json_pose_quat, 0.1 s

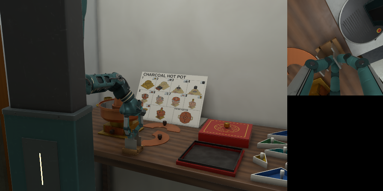R 301 -110 89, 0 0 -100, -36 93 0, 3, tips 0 -7 153, 12 7 153, -7 4 153. Base. Camera -832 -505 542, 93 28 -23, 29 -96 0
{"arm": {"position": [0.301, -0.110, 0.089], "rotation": [0.002, -0.183, 0.983, 0.000], "gripper": 0.003, "thumb": [0.000, -0.007, 0.153], "index": [0.012, 0.007, 0.153], "middle": [-0.007, 0.004, 0.153]}, "base": [0.000, 0.000, 0.000]}

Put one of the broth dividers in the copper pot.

{"arm": {"position": [0.301, -0.110, 0.090], "gripper": 0.012, "thumb": [0.000, 0.012, 0.139], "index": [-0.017, -0.009, 0.132], "middle": [0.017, -0.010, 0.132]}}
